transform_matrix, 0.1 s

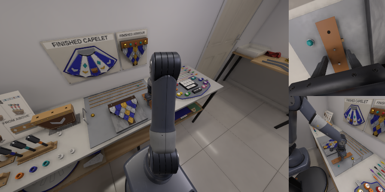R 453 -196 35, 0 0 -100, 1 100 0, 54. Base. Camera 12 114 675, 61 -33 -72, -48 -88 0
matrix: -1.000 0.006 0.003 0.453 0.006 1.000 -0.003 -0.196 -0.003 -0.003 -1.000 0.035; gripper: 0.054
base: 0.000 0.000 0.000

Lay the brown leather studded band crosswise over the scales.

matrix: -1.000 0.007 0.003 0.453 0.007 1.000 -0.002 -0.196 -0.003 -0.002 -1.000 0.032; gripper: 0.037
